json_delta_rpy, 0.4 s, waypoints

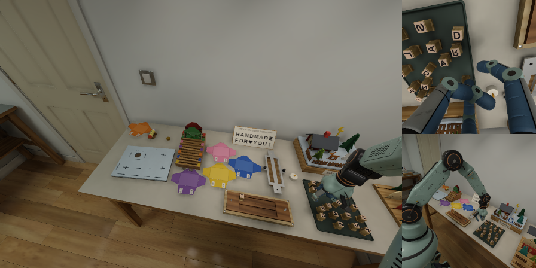R 420 -224 88, 0 0 -100, 62 79 0, 33, tips 0 28 102, 19 11 147, -20 12 147. Base. Head 11 44. Camera 52 225 737, 70 14 -70, 19 -98 0

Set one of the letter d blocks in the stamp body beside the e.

{"arm": {"position": {"x": 12.3, "y": -98.0, "z": -12.1}, "rotation": {"roll": 0.1, "pitch": 0.0, "yaw": -12.1}, "grip": 0.24, "thumb": {"thumb_x": 0.0, "thumb_y": 0.0, "thumb_z": 1.2}, "index": {"index_x": 0.1, "index_y": 0.0, "index_z": 0.0}, "middle": {"middle_x": -0.1, "middle_y": 0.1, "middle_z": 0.0}}, "base": {"forward": -0.2, "left": -0.1, "turn_left": 0.0}}
